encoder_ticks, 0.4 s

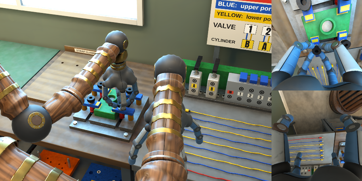R joints 46 66 -91 110 67 -98 -27, 620 -163 223, 0 0 -100, 0 100 0, 195, tips 0 -110 179, 109 0 179, 0 109 179, -109 0 179. L joints -63 44 90 109 -46 -103 -136, 595 223 113, 0 1 -100, 11 99 1, 27, tips 0 23 178, 24 0 178, 0 -24 178, -23 0 177. Torso joints 521. Base. Camera 328 -757 952, 25 75 -61, 94 -34 -3
2576,2803,1018,3304,2815,938,1736,195,0,-110,179,109,0,179,0,109,179,-109,0,179,1333,2549,3066,3285,1529,873,497,27,0,23,178,24,0,178,0,-24,178,-23,0,177,521,0,0,2048

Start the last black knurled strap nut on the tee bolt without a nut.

2575,2803,1019,3304,2815,937,1736,195,0,-110,179,109,0,179,0,109,179,-109,0,179,1333,2557,3075,3283,1526,878,516,30,0,24,178,25,0,179,0,-26,178,-25,0,178,521,0,0,2048
